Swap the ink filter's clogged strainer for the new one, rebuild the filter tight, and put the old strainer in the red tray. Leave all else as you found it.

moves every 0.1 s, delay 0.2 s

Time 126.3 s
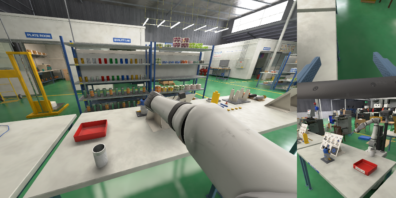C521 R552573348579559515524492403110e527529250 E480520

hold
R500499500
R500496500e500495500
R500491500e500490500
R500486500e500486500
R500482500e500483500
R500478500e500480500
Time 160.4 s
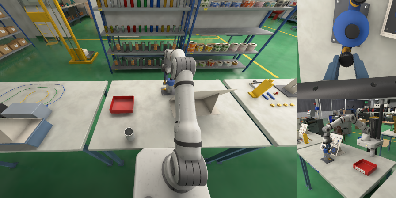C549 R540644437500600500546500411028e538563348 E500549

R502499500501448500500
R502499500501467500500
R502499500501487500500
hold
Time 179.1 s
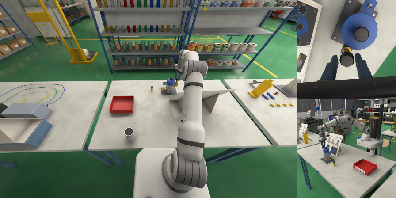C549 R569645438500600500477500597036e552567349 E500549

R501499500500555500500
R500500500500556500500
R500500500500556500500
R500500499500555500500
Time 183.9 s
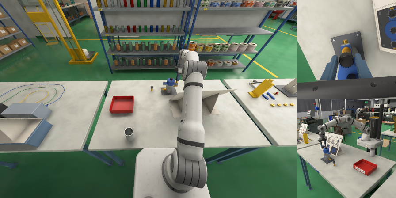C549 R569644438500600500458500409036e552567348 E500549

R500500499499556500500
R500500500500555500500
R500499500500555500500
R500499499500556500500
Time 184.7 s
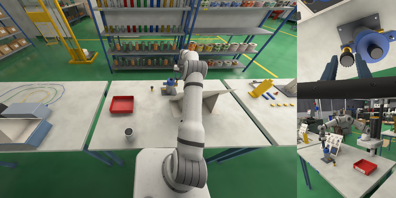C549 R569644438500600500413500549036e552567348 E500549

R500500500500556500500
R500499500500556500500
R500499500500556500500
R500500500500555500500
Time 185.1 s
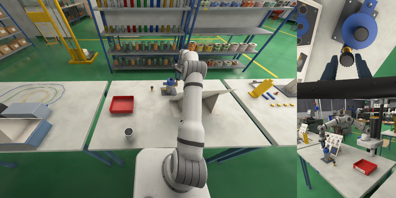C549 R569645438500600500467501595036e552567349 E500549

R500500500500555500500
R500499499500556500500
R500499499500556500500
R500499500500555500500
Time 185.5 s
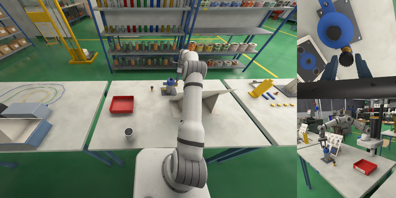C549 R569645438500600499556500583036e552567349 E500549

R500500500500555500500
R500500500500548500464
R500500500500510500500
R500500500500469500500
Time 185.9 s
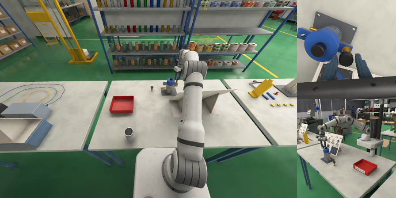C549 R569645438500600500598500519035e552567348 E500549

R501500500500448500500
R501500500500444500500
R501500500501444500500
R501500500501444500500
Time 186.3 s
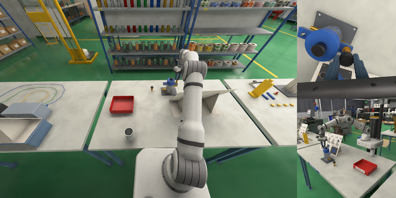C549 R569644438500600499577501564027e552567349 E500549

R501500500501444500500
R501500500501444500500
R501500500501444500500
R501500500501444500500
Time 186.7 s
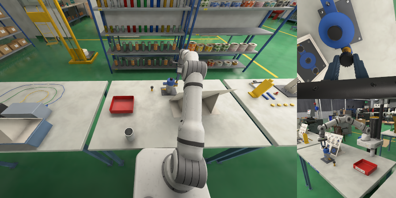C549 R569644438500600499505501600027e552567349 E500549

R501500500501444500500
R501500500501445500500
R501500499501445501500
R501500499501444501500
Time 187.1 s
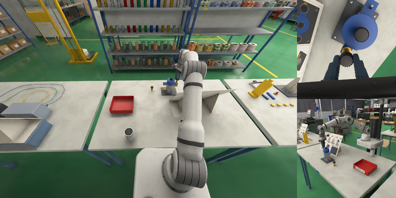C549 R569644438500600499423501563027e552567349 E500549

R501500499501444501500
R501500499501444500500
R501500499501445500500
R501500499500445500500
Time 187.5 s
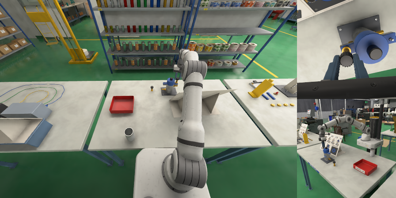C549 R569644438500600500401500486027e552567348 E500549

R501500499500444500500
R501500499500444500500
R501500499500444500500
R501500499500444500500
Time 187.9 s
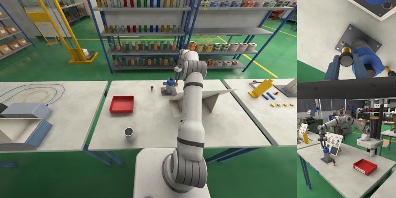C549 R569644438500600500443500418027e552567348 E500549

R501500499500445500500
R501500499500445500500
R501500500501444500500
R501500500501444500500
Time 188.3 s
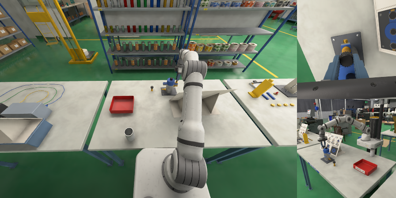C549 R569644438500600500521499402027e552567348 E500549

R501500500501444500500
R501500500501448501500
R501500500500467501500
hold
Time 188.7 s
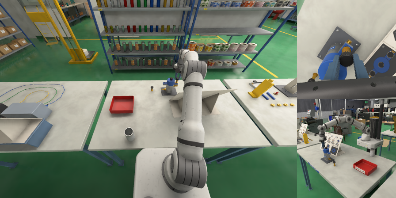C549 R569644438500600500586499448027e552567349 E500549

hold
hold
R501500500500523500514
R501500500500546500509
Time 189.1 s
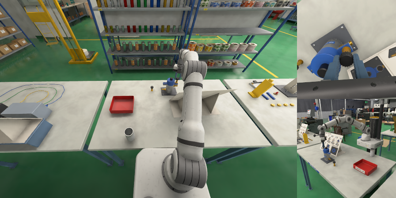C549 R569644438500600499591500458027e552567349 E500549

R501500500500556500500
R500500499500557500500
R499499499500556500500
R500499500500555500500
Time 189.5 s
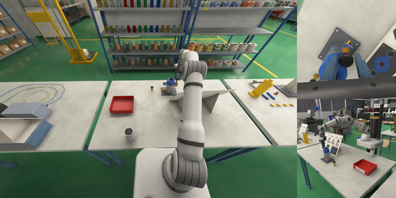C549 R569644437500600500538500407036e552567348 E500549

R500500500500555500500
R500500500499556500500
R500499500499556500500
R500500500500555500500
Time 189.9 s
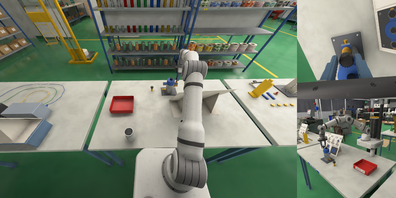C549 R569644438500600500468500405036e552567348 E500549

R500500500500555500500
R500499499500556500500
R500500499500556500500
R500500500500556500500
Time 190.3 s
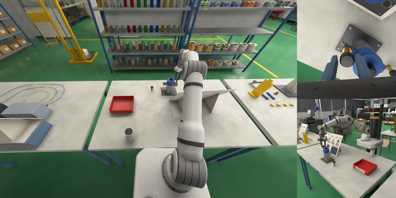C549 R569644438500600500405500469036e552567348 E500549

R500500500499556500500
R500500500499555500500
R500500500500555500500
R500499499500556500500
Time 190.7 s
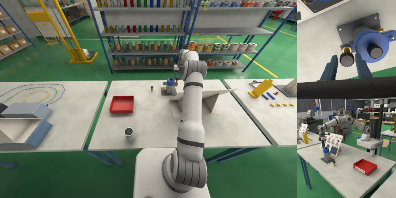C549 R569644438500600499408501540036e552567349 E500549

R500499499500556500500
R500499500500555500500
R500500500500555500500
R500500500500556500500
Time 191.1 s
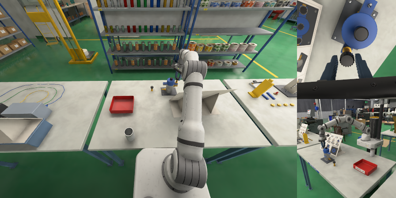C549 R569644438500600500477500597036e552567349 E500549

R500500500500556500500
R500499500500555500500
R500499499500555500500
R500500499500556500500
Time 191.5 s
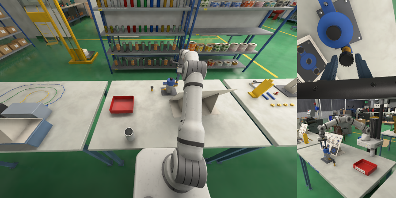C549 R569644438500600500556500583036e552567349 E500549

R500500500500556500500
R500500500500548500464
R500500500500510500500
R500499500500469500500
